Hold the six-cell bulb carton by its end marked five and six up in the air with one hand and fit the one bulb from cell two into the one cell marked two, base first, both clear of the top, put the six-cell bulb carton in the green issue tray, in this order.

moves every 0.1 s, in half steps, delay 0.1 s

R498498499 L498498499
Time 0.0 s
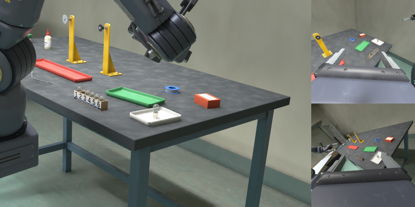C518 R501546505490521597591542500110e452477453 L403553613596527492491506401110e327479569

R494502501498498499500 L506500494
R489508507496494495500 L519504488502502504500
R480516513492488490500 L537510479504506509500
R472522518488484485500 L555514469505508515500
R467526519485480483500 L571518459505510518500
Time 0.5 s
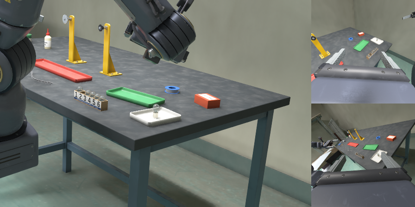C518 R498548507486525596592538504110e452477453 L408555610594531490488507401110e327478569

R466530521483478482500 L582522452506512520500
R466530521483476482500 L589524449508512524500
R465530523483476482496 L591524449508512524496
R465528523482476479500 L591524449509512523500
R466530521482476479500 L590524451508512524496
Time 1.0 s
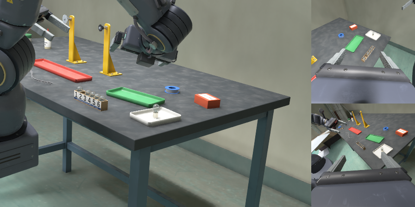C518 R489556513472542586595524519110e450477454 L431561598585550483475509403106e333479573

R467530519481476481500 L588524451508512524500
R466530521483478482496 L591522449508514524496
R466528521483478482500 L591522449508514524500
R467528519481476481496 L590522451508512524496
R467530519482476479500 L590524451508512524500
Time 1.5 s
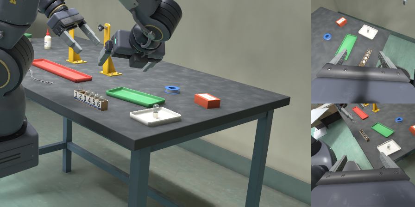C518 R481564519465560572593512535098e448476454 L455567585569568478462509408094e352480578

R468530520484476480496 L588524451509512523496
R468528520483478482500 L588522451509512523500
R468528520483478482496 L586520453508512524496
R468528520482476479500 L588524451508514524500
R469528519483476482496 L586526453508514521496
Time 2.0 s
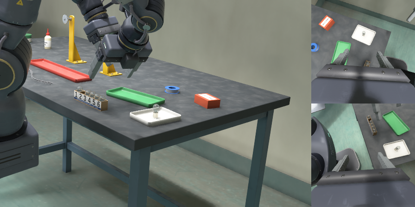C518 R473572524463576553585504553090e448476455 L479574573550583476450505414086e382485569

R468526520483478482500 L584532453508512521500
R469526519485480483496 L583540455508512521496
R476520516488484485500 L575546460505510518500
R483514513492488490496 L562548468504506509496
R487506509494494494500 L545542477502502504500
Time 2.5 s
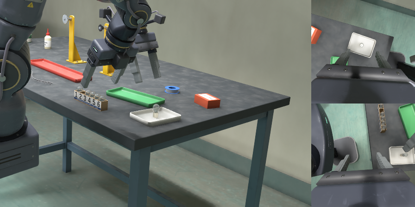C518 R467579528467587536574500567078e452477457 L500584562531592477440500420074e408501558

R492502502498498496496 L528530485502500501496
L515516491501500498500
R497498498500500500496 L504506498499500497496
R498498499
L497498501500500500496
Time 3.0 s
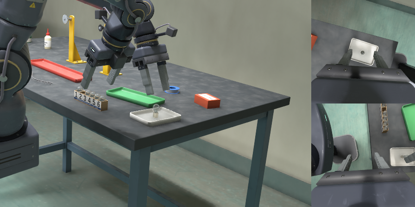C518 R465579529468588534573500569070e453477457 L506590559530593478440500420066e416511556

hold
L498498499501500498496
hold
L496496500500500500496
hold
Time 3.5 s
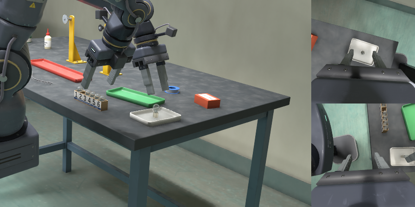C518 R466579529468588534573500568070e453477457 L506590559530593478440500420058e416511556

L497498501500500500496
hold
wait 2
R496498500 L496496500
hold
R496498500
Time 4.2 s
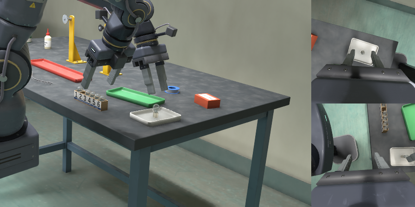C518 R466579529468588534573500568070e453477457 L506590560530593478440500420050e416510556

hold
hold
L497516501500500500496
L497532501
L496546500
L496546500
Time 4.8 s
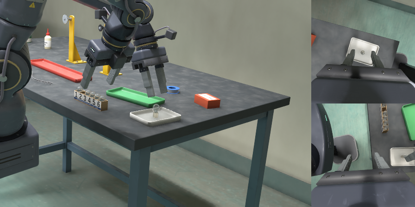C518 R465579529468588534573500568070e453477457 L506593560530593478440500420050e416512556

L497540501498500499496
L497526501
L497510501501500498496
hold
L498498499500500500496
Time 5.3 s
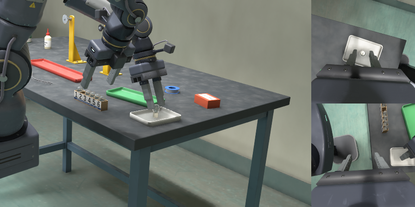C518 R465579529468588534573500568070e453477457 L506602560530593477440500420038e418515557

hold
L497498501500500500496
hold
L498498499500500500496
hold
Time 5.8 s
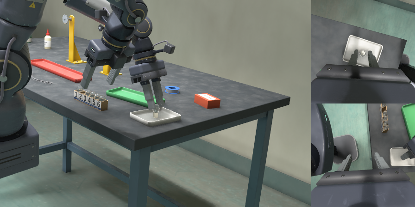C518 R465579529468588534573500568070e453477457 L506602560530593478440500420030e418515557

L497498501500500500496
L497498501
L497498501501500498496
hold
L498498499500500500496
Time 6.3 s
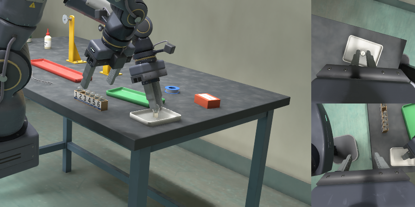C518 R465579529468588534573500568070e453477457 L506602560530593478440500420019e418515557

hold
hold
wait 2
L494482501
L492464505
L489438507
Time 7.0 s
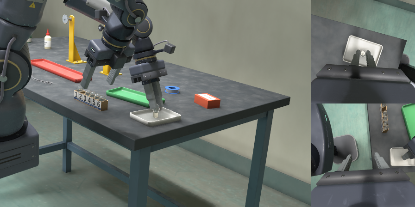C518 R465579529468588534573500568070e453477457 L506601560530593478440500420019e418515557

L484420511
L473408521500502500500
R496498502 L459404531
R495500516 L444418543500502500500
R496504533500500500496 L433432554500504500500
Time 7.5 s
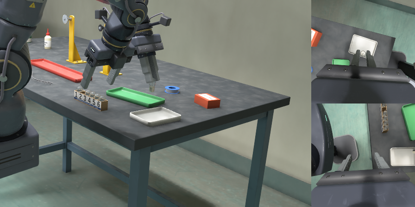C518 R465579529468588534573500568070e453477457 L500581564530593478439500421019e410504558

R497510557 L422456564
R498512579 L417472568499504502500
R497516595 L414486569
R495520606501500498496 L410490571500504500500
R495526606 L412494572500504500500
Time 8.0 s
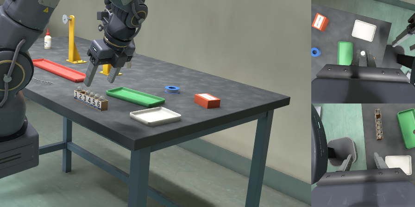C518 R465582545468588534573500569066e465481467 L481571580529593476437500422019e395491566

R494532603500500500496e554542586 L412494572
R496536589 L423496562500502500500
R498538574503500499496 L431494553502504501500
R497532553 L448496541
R499522532 L465498525
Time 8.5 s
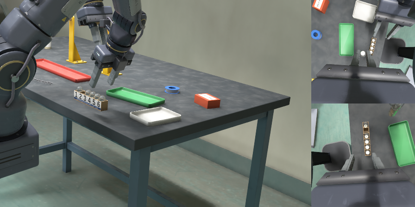C518 R464591570467588534572501569054e477491488 L461569597529593476435501424019e381486573

R499510513 L484498511
R500502504
L498498499
R498498499500500500497
R498498499500500500497
hold
R498498499500500500497
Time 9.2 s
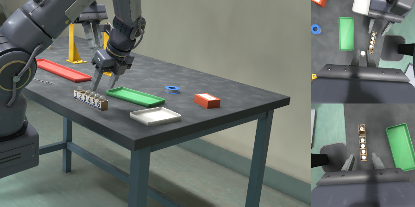C518 R464594574468588534573500569054e478494493 L456569600528593476435500424019e378486574

hold
hold
hold
R497512501500500500497
R495524504500502500496
R494540506500502500497
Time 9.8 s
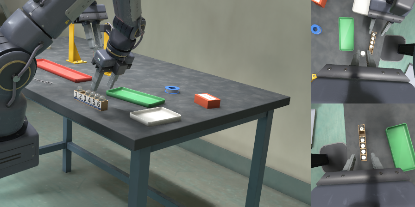C518 R464594574467588534573500569048e479494493 L456569600528593476435500424019e378486574

R492550505500500500496
R496548502501500498496
R497538501501500498496
R498528499500500500496
R498518499
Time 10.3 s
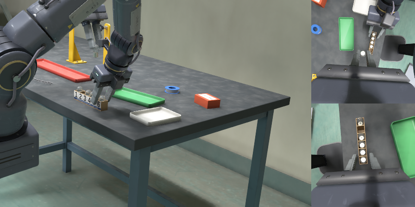C518 R463606576468588535573500568039e482500499 L456569600528593476435500424019e378486574

hold
R498502499
hold
R498500499500500500496
hold
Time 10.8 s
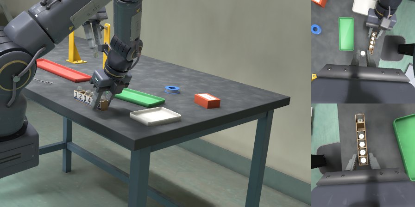C518 R463609576468588534573500568037e483501500 L456569600528593476435500424019e378486574

R498498499501500498496
hold
R498498499500500500496
hold
R500498500500500500496
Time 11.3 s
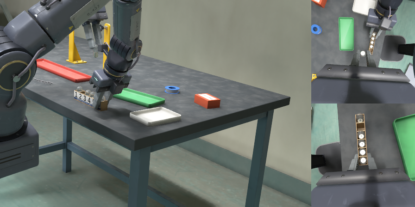C518 R463609576468588535573500568025e483501500 L456569600528593476435500424019e378486574

hold
hold
hold
hold
hold
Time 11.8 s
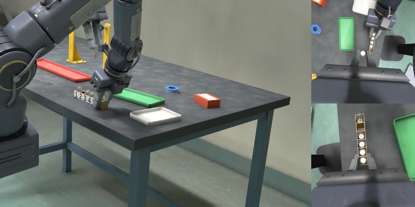C518 R463609576468588534573500568024e483501500 L456569600528593476435500424019e378486574

R498486499
R498472499
R501452503500498500500
R505442508500494500500e490482482
R515434521500492500500e493488489
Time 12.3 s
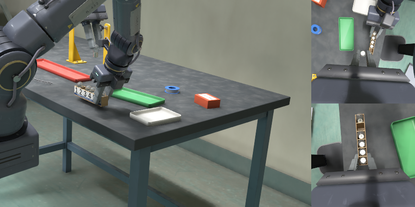C518 R463604576468588534573500569024e481498498 L456569600528593476435500424019e378486574

R525436532500490500500e497498501
R528448541500490500500e502508515
R528464541500490500500
R521480530500494500500
R513486520
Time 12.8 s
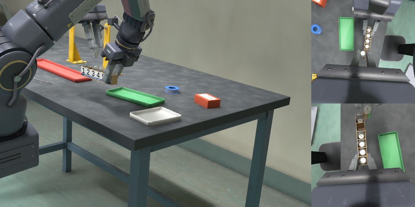C518 R469590584465588531567500574024e480498499 L456569600528593476435500424019e378486574

R505492510
hold
hold
hold
R498498499500498500500
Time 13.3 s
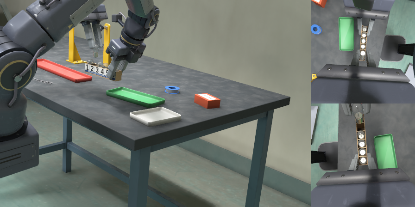C518 R471588587465588531566500575024e480499501 L456569600528593476435500424019e378486574

hold
hold
L498512499
L498528499
L498538499
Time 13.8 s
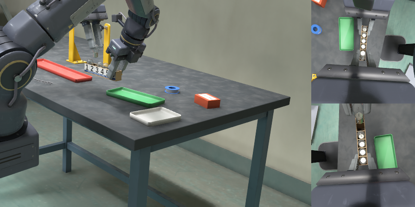C518 R471588587464588531565500576024e480499501 L456570600528593476435500424019e378486574

L498538499
L498532499
L498526499
L498522499
L497516501
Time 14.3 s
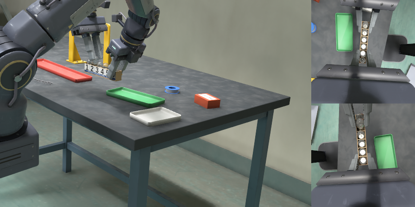C518 R471588587465588531565500576024e480499501 L456579600528593476435500424019e381488576

L498508499
L498502499
hold
hold
hold
L498498499500500500513
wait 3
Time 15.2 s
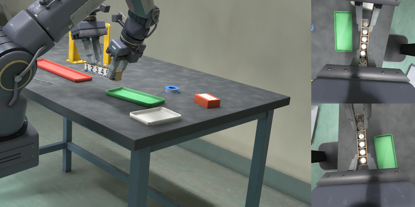C518 R471588587465588531565500576024e480499501 L456582600528593476435500424019e382489577

hold
hold
L498492499
L497482501
L494464501500500500506
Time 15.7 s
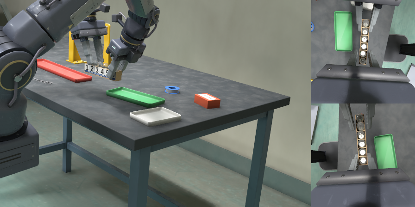C518 R471588587465588531565500576024e480499501 L456581600528593476435500424032e382489577

L489448503
R506500502 L475438506500500500519
R517502506 L458434511
R536506513502498501500 L447440516498500499512
R554510520502496501500 L447454516
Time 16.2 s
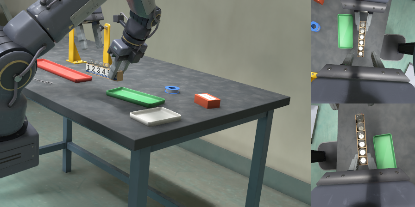C518 R473588588464588531565500576024e481500501 L451568602528593476435500424051e375484574

R570518528502494501500 L458468514500500500507
R583526533502494501500 L470478507
R580532531502496501500 L482488503
R565538524500496500500
R544538516
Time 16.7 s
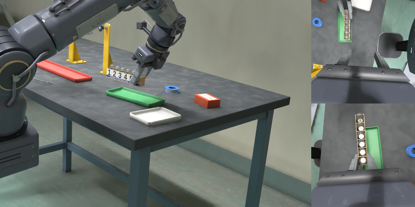C518 R491594595462587530562500579024e487514509 L442561605529593476435500424070e366481573

R527530510 L498498499
R514518504
R504508500
hold
R498498499
